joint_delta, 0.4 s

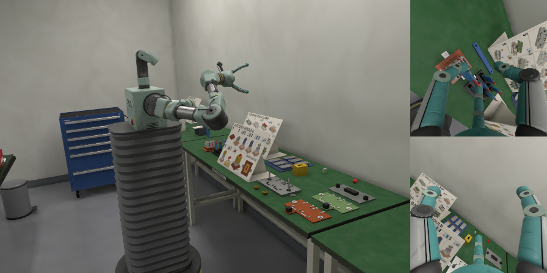R joints 72 66 -34 140 -154 78 -59, 504 -242 1388, 94 32 -7, 33 -94 3, 142, tips 0 -82 147, 71 41 147, -71 41 147. L joints 66 71 -77 101 69 -57 -123, 583 442 996, 64 1 -77, 77 -1 64, 53, tips 0 40 146, 26 -16 152, -28 -16 152. Torso joints 457. Base. Camera -335 -1757 1504, 36 90 -24, 92 -39 -6

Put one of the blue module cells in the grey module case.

L477459484526387415597485t500501501i497501499m503501499 B500500500
